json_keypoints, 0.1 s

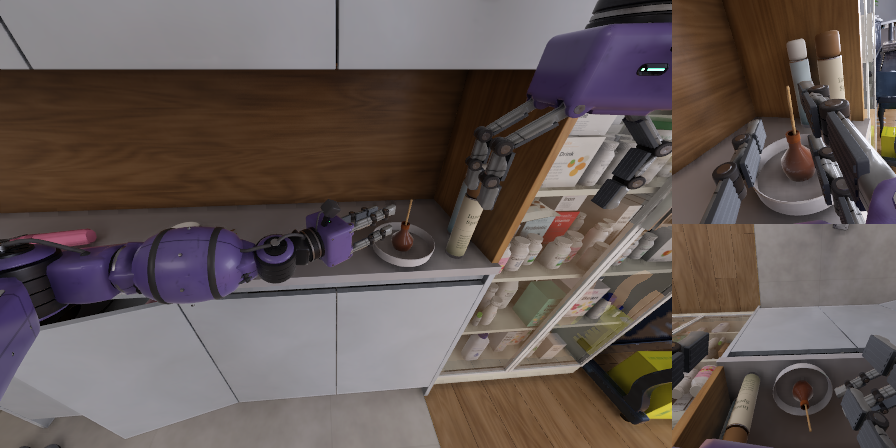R 501 -186 300, 0 0 -100, 0 100 0, 128. L 662 1 154, 71 -71 0, -71 -71 0, 40. Camera 209 16 435, 81 15 -56, 18 -98 0
{"right": {"points": [501.1, -186.3, 419.8, 501.2, -260.1, 299.7, 501.2, -112.2, 299.8]}, "left": {"points": [576.7, 85.5, 154.4, 640.4, -20.6, 154.3, 682.8, 21.9, 154.0]}}

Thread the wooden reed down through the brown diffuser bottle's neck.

{"right": {"points": [501.2, -186.2, 419.8, 501.4, -260.2, 299.8, 501.4, -112.2, 299.8]}, "left": {"points": [574.0, 88.9, 155.0, 637.5, -17.3, 155.1, 680.0, 25.1, 154.8]}}
